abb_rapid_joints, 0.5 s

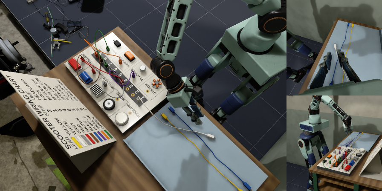R joints 41 51 48 112 2 50 44, 397 141 117, -30 59 -74, 74 64 21, 24. Torso joints 402. Base. Camera 729 269 945, -21 -35 -91, -87 50 1
MoveAbsJ [40.8,51.4,48.1,112.0,1.6,49.5,44.1], vmax, fine, tool0;
g_MoveTo 24.2;
Set_torso [402.4];
Set_base [0.0,0.0,0.0];

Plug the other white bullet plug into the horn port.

MoveAbsJ [30.9,62.8,41.1,104.8,5.1,51.6,52.9], vmax, fine, tool0;
Set_base [0.0,-0.1,0.0];
